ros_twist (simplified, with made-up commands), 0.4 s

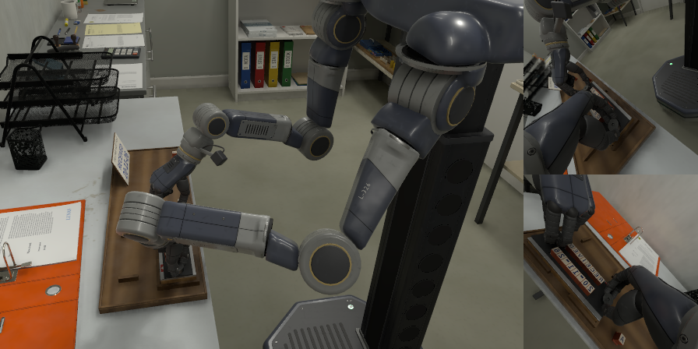R 491 -82 797, 0 1 -100, 95 31 0, 16, tips 15 31 124, 24 62 125, 6 62 125, -10 43 56, -22 41 51. L 488 101 798, 0 1 -100, 29 96 1, 16, tips 14 -32 124, 24 -63 125, 6 -63 125, -10 -43 56, -22 -42 50. Base. Camera 481 807 1461, -19 -82 -54, -98 20 4

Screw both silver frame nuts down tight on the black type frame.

right_twist: {linear: {x: 0.001, y: 0.001, z: 0.000}, angular: {x: 0.00, y: 0.02, z: -1.99}}
right_gripper: {position: 0.001}
right_thumb: {thumb_x: 0.000, thumb_y: 0.003, thumb_z: -0.001}
right_index: {index_x: 0.000, index_y: -0.002, index_z: -0.001}
right_middle: {middle_x: 0.000, middle_y: -0.003, middle_z: -0.001}
right_ring: {ring_x: 0.001, ring_y: 0.002, ring_z: -0.003}
right_little: {little_x: 0.000, little_y: 0.000, little_z: 0.000}
left_twist: {linear: {x: 0.001, y: 0.000, z: 0.000}, angular: {x: -0.01, y: 0.01, z: -1.96}}
left_gripper: {position: 0.001}
left_thumb: {thumb_x: 0.000, thumb_y: 0.000, thumb_z: 0.000}
left_index: {index_x: 0.000, index_y: 0.000, index_z: 0.000}
left_middle: {middle_x: 0.000, middle_y: 0.000, middle_z: 0.000}
left_ring: {ring_x: 0.000, ring_y: 0.000, ring_z: 0.000}
left_little: {little_x: 0.000, little_y: 0.000, little_z: 0.000}
cmd_vel: {linear: {x: 0.000, y: 0.000}, angular: {z: 0.000}}
